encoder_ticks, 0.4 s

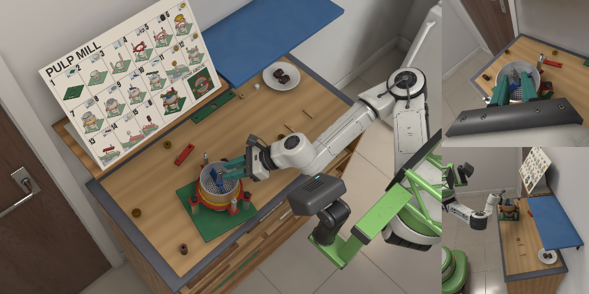R joints 57 101 -113 141 17 -36 -99, 783 160 223, 57 59 -57, 72 -69 -1, 27. Torso joints 399. Base. Camera 341 601 1359, 39 -36 -85, -68 -74 0
2693,3193,758,3657,2236,1642,927,27,399,0,0,2048

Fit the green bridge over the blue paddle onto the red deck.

2711,3286,824,3673,2315,1683,950,27,399,0,0,2048
